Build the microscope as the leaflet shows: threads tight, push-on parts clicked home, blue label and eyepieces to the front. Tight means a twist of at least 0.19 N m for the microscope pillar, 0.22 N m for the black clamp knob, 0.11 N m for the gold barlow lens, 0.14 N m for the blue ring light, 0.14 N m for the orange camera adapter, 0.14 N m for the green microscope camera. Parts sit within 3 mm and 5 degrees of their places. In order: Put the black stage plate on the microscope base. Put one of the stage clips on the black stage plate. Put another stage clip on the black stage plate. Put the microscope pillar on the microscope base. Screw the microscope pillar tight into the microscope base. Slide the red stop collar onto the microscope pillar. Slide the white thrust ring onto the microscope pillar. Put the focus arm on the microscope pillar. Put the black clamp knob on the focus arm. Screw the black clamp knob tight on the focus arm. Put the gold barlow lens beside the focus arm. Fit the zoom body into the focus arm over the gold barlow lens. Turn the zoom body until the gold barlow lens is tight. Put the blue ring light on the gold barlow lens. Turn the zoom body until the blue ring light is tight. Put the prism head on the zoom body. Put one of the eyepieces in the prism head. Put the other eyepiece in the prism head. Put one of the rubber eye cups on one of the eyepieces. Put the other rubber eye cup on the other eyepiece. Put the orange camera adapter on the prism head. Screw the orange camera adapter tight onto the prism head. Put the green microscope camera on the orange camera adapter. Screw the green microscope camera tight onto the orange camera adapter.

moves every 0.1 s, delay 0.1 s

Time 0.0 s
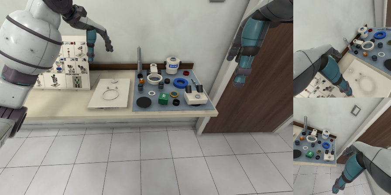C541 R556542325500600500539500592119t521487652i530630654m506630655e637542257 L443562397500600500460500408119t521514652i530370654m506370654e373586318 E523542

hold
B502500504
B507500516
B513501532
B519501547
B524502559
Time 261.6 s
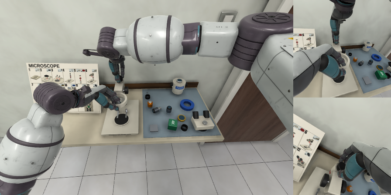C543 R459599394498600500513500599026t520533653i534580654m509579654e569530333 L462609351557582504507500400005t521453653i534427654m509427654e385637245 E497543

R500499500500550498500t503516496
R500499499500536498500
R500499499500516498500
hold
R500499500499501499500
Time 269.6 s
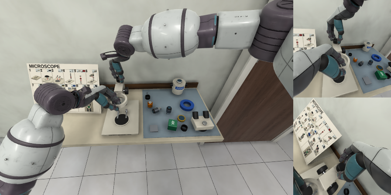C543 R459600394501600500441500581035t520528653i534585655m509584654e578522330 L461610352558582504507501400005t521453653i534427655m510427654e385638245 E497543

R501500501499469501500t501502500
R500499501499469501500
R500501500499469501500
R500501500499469500500e495546503
R499501500499466500500e484558504
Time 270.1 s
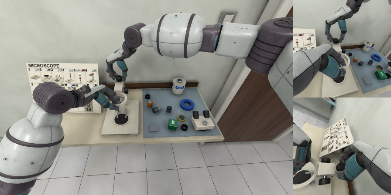C543 R459599394500600501406500535035t521530653i534585655m509585654e582532330 L461609351558582504507501400005t521453653i534427655m510427654e385637246 E497543

R500502499498462500500e472553504
R500503499498460500500
R500501499499457499500
R499500498499456499500
R498500498498470499500
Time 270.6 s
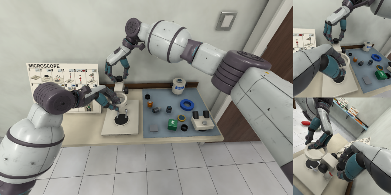C543 R459600395500600502407500464034t521530653i534585655m509585654e567553333 L461610351557582504507500400005t521453653i534427655m510427654e385637245 E497543

R499501499499488499500m500501500
R501500500499497499500 Lt501485495
hold
hold
hold
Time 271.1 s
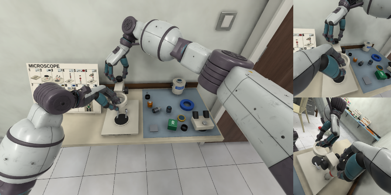C543 R459600395500600500415500447035t521530653i534585655m509586654e556553334 L461610351557582504507500400005t521453653i534427655m510428654e385638245 E497543

Ri499500500
hold
Rt500503500i500497500m500498500
R500500499500501500500t500505500i500495500m500496500
R500500499500503500500i500495500
R500500500500504500500t501499500i500495500m500496501e507498500
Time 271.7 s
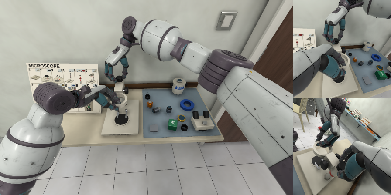C543 R459600394500600500415500448031t521532653i534583655m509584654e556553334 L462610351558582504507500400005t521453653i534427655m510427654e385638245 E497543

R500500500500507500500t501501500i500499500m500501501e512497499
R500500500500514500500t502512497i499496498m500497498
R500500501500523500500t502524494i498491497m500492496
R500500501501533501500t504532490i498486496m499487495e541494495
R500500501501539501500t503529491
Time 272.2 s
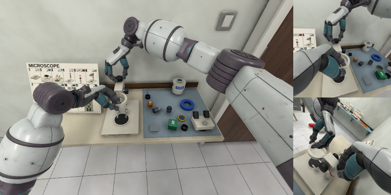C543 R459600394501600499405501468026t521534653i534580654m509581653e564553333 L462609351558582504507500400005t521453653i534427655m510427654e385637245 E497543

R500500501501539501500t503530490i498485495e538483494
R499500501501537501500
R499500501501535501500
R500499501501533501500m500490496e513475497
R499499502501532501500e506469498
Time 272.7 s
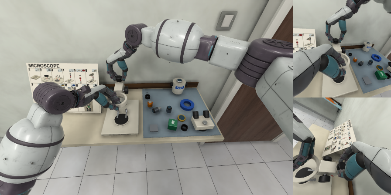C543 R459599394501600500407501537024t521534653i534580654m508579653e582543331 L461609351558582504507501400005t521453653i534427655m510427654e385637246 E497543

R499499502501532501500
R499499502501534500500
R499499502501536500500
R499499502501538500500e480487504
R499499502500542499500
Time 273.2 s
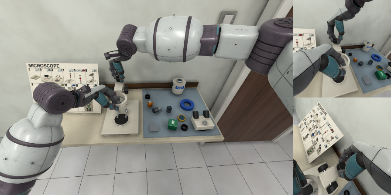C543 R459600394499600499446500584024t520534653i534579654m508579653e581532331 L461609351558582504507501400005t521453653i534427655m510427654e385637246 E497543

R499499502500546499500e461492507
R499499502501549499500
R499499501501551498500e447496506
R499499501500551498500
R499499500500547498500e448503502
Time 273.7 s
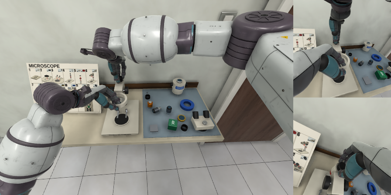C543 R459600394498600500528501596024t519534653i534579654m508579653e562529334 L461609351557582504507501400005t521453653i534427655m510427654e385637246 E497543

R500499500500530498500
R500499500500512498500t507530490i497486496
hold
hold
hold
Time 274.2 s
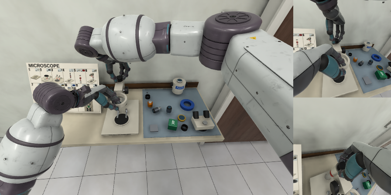C543 R459600394499600501567500574024t519535653i534580654m508580653e548530334 L461609351557582504507501400005t521453653i534427655m510427654e385637245 E497543

R500499501499498499500t505523493i498489496m500492497 Lm499506498
R501499501499496499500t502508498i499496499m500497499
R501499501499491499500t500499500i500501500m500501500
R500499501500484500500
R500499501500469500500i500501500m500501500e531494499
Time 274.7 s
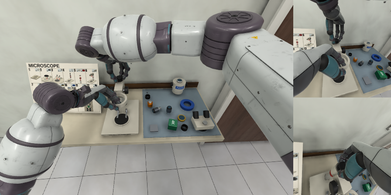C543 R459600394500600500562500578027t520533653i534580654m508580654e550530334 L462609351558582504507501400005t521453653i534427655m509427655e385637245 E497543

R501500501499455500500t500501500i500501500m500501500
R501500501499449500500t500499500i500503500m500503500e552499495
R502500501499449500500t499498499i500503500m500503500
R502500502500453501500e543503493
R501500501499456501500m500499500e534499493
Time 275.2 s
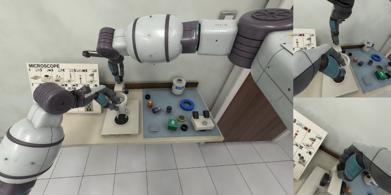C543 R459600394502600500489500599033t520530653i534583654m508584654e571529333 L461609351558582504507501400005t521453653i534427655m509427655e385638245 E497543

R500499501499460501500m500499500
R500499501499464502500e519508496
R501500501499466502500t500501500
R501500501499467501500
R501502501499468500500
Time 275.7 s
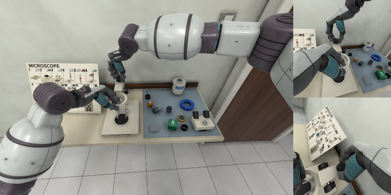C543 R459600394501600501426500567034t519529652i534584654m508584654e582531330 L462609351558582504507501400005t521453653i534427655m509427655e385637245 E497543

R500500501499468501500t501500500i500501500
R499500500499466501500e488541503
R500501499499464500500m501501500e478548504
R500502499498461500500
R500501500498458499500t501501500
